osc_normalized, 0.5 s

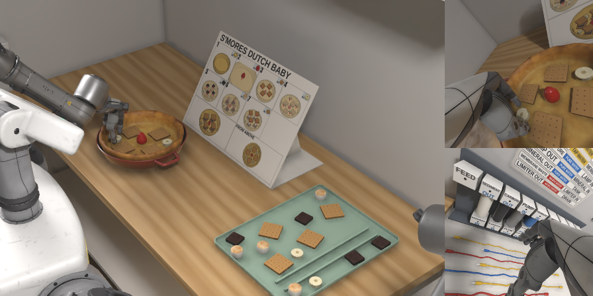R 714 -408 237, 0 0 -100, 97 -26 0, 104, tips 9 -10 133, 25 112 135, 7 113 135, -11 113 131. L 462 697 38, 0 0 -100, -62 -79 0, 20, tips 14 -26 134, 16 -76 136, 7 -47 80, -10 -43 71. Base. Camera -81 -942 1163, 39 72 -57, 87 -48 -1

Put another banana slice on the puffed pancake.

[-0.001, 0.000, 0.000, 0.000, 0.000, 0.000, -1.00, 0.000, 0.000, 0.000, 0.000, 0.000, 0.000, 0.000, 0.000, 0.000, 0.000, 0.000, 0.000, 0.093, -0.417, 0.364, 0.002, -0.005, -0.054, 0.62, 0.000, 0.000, 0.000, 0.000, 0.000, 0.000, 0.000, 0.000, 0.000, 0.000, 0.000, 0.000, 0.000, 0.000, 0.000]
